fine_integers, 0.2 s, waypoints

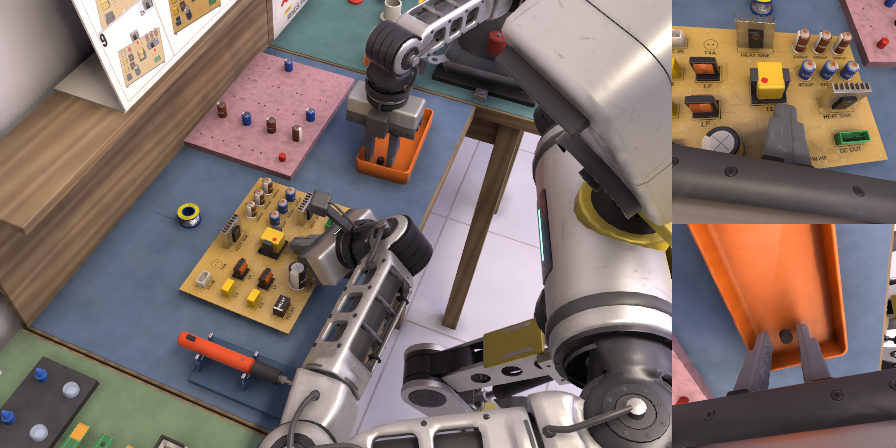R 305 -299 787, 0 0 -100, -97 26 -1, 26. L 402 -90 789, 67 -40 -63, -52 -86 0, 0. Base. Camera 292 487 1535, 7 -64 -76, -99 -14 3
30469,-29864,78738,-19113,24892,-61,2642,40199,-9028,78873,25455,-7057,12174,0,0,0,0

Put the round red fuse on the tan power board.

30522,-29878,78706,-19115,24902,-43,2642,40198,-8939,78188,25625,-7098,11961,0,-14,0,-1
